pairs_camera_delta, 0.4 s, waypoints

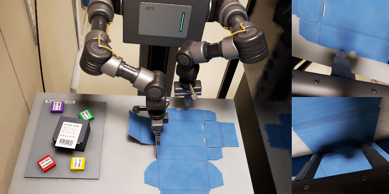R 50 146 1422, 5 64 76, 0 -76 64, 96. L 182 26 1475, 9 64 76, -100 6 7, 0. Base. Camera 1191, 5 -64 -76

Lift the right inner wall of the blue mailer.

R: position x=-49 y=-1 z=-1 rotation rx=-0.1 ry=+0.2 rz=+0.0 | L: position x=+9 y=+8 z=-2 rotation rx=+0.0 ry=-0.1 rz=-0.2 grip=+1 | base forward=+0 left=+0 turn_left=+0.0
